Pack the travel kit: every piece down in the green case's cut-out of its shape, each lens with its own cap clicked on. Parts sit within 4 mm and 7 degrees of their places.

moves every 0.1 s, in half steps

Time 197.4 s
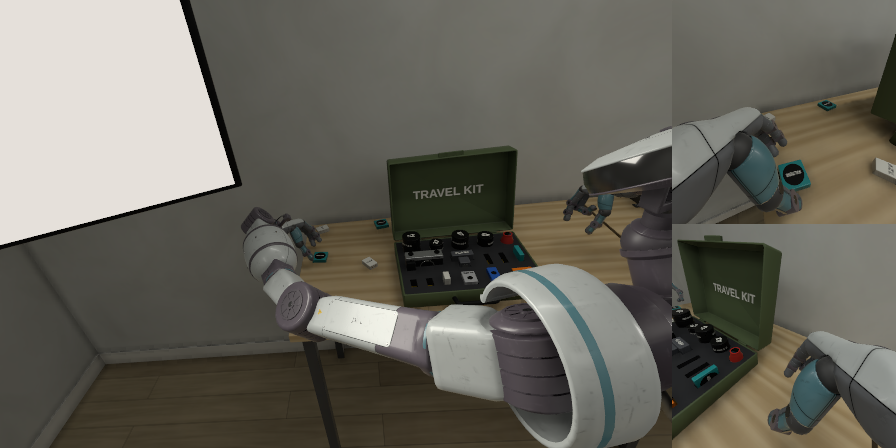C530 R667670492458590489474500596040t522516653i521599655m509554593e771626384 L453686527549587493484501401077t521495654i531386656m508410648e463648402

Lt501520499i491485499m500543451
Lt500515498i492487497m501526453
hold
hold
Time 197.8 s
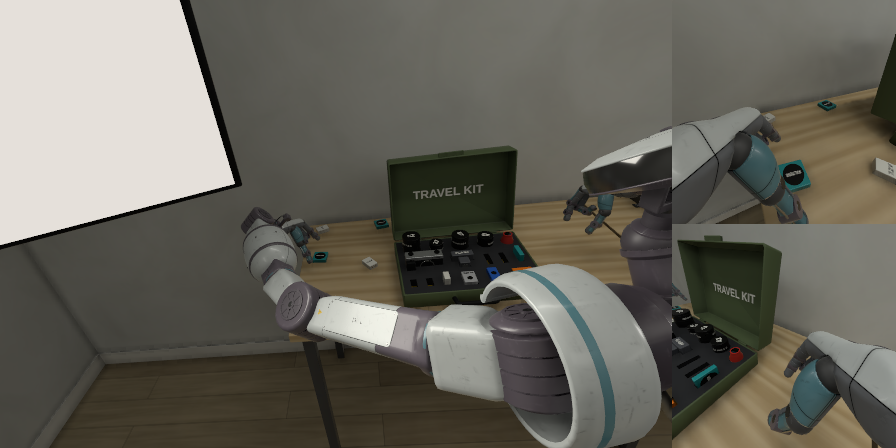C530 R667670492458590489474500596040t522516653i521599655m509554593e771626384 L453686527549587493484501401084t522513652i522372653m508446595e463648402

Lm500500496
Lt500498501i500502501
L500508500t500495501i500505501
L500516500t500491501i500508501
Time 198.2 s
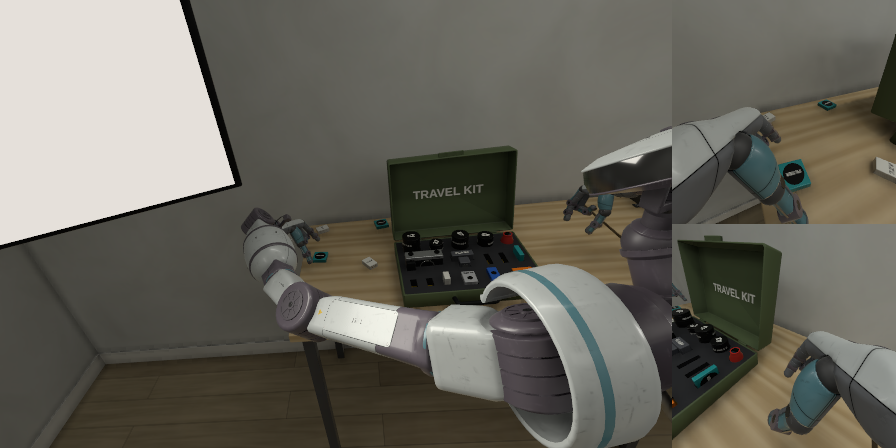C530 R667670492458590489474500596040t522516653i521599655m509554593e771626384 L453687527549587493484501401080t522511653i522376654m508446593e463649402

L502526498t500489501i500510501
L502532498t500489501i500510500
L502530498t500492500i500511500
L500522500i500511500
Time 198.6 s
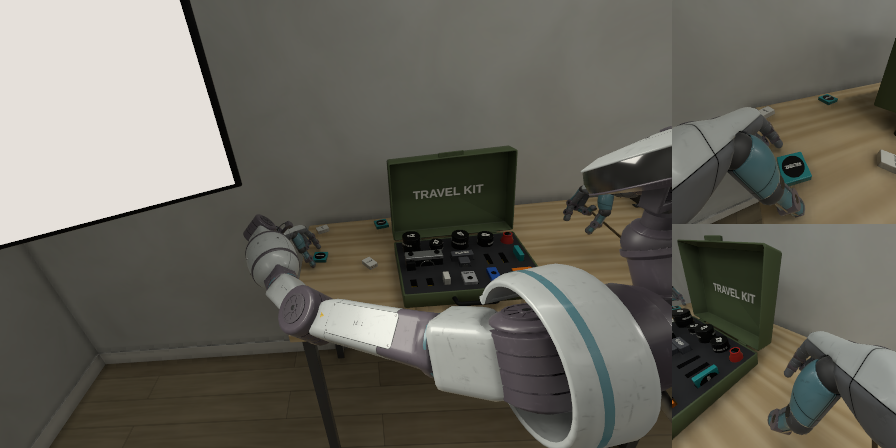C530 R667670492458590489474500596040t522516653i521599655m509554593e771626384 L453693526550587493484501401059t522497655i522390655m508446593e464651402

L500512500t499499498i499511500
Lt499496500i499511500
Lt500492500i500504500
Lt500489500i500504500
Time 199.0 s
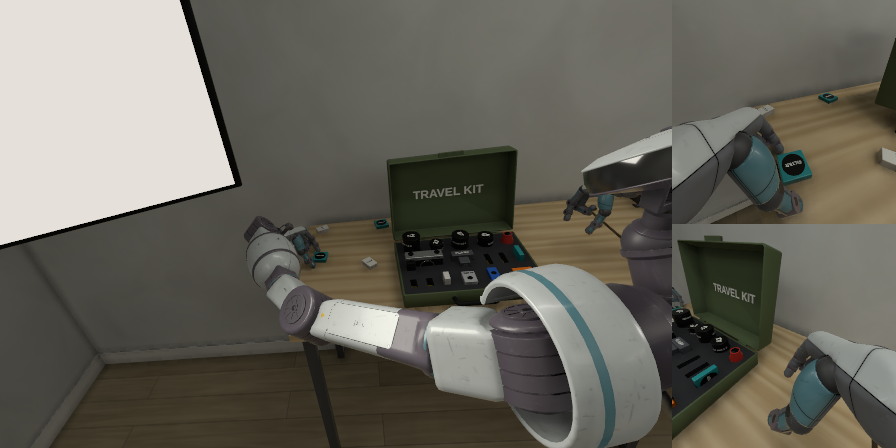C530 R667670492458590489474500596040t522516653i521599655m509554593e771626384 L453694526550587493484501401050t521493654i521400655m508446593e464652402

Lt500490500
Lt500496500i500500499
Lt500497500i501506500m500500499
Lt500490500i501513499m500500496
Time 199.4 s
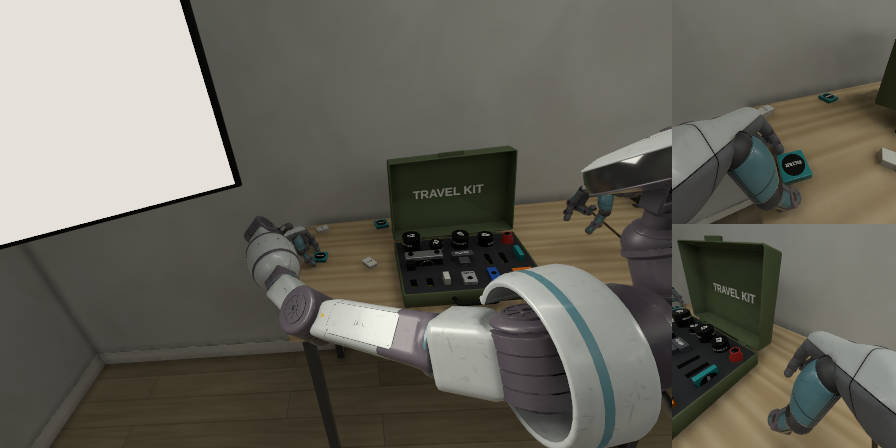C530 R667670492458590489474500596040t522516653i521599655m509554593e771626384 L453694526549587493484501401041t522486653i522404655m508446592e464652402

Lt501483499i502519498
Lt499497500i499496500m500500502
Li499490501m500500503
Lt499497499i500503500
